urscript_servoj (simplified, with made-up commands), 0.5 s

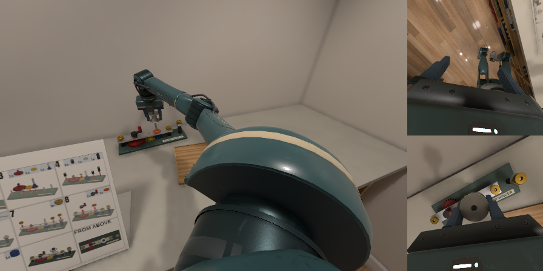R joints 75 53 -51 46 -127 89 43, 567 -600 134, 18 -24 -95, -84 -55 -1, 49. L joints -2 124 33 118 -46 96 -139, 306 294 338, 0 0 -100, 0 -100 0, 110. Torso joints 344. Base. Head -66 34. Camera 66 -81 491, 34 -75 -56, -91 -41 0
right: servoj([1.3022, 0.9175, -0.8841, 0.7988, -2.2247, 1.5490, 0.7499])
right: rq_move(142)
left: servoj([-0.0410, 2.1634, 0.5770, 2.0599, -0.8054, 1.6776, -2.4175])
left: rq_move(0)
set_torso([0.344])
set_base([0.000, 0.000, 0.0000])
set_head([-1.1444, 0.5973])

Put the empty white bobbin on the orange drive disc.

right: servoj([1.2916, 0.9177, -0.8858, 0.7989, -2.2221, 1.5366, 0.7530])
right: rq_move(166)
set_base([0.000, 0.000, 0.0001])
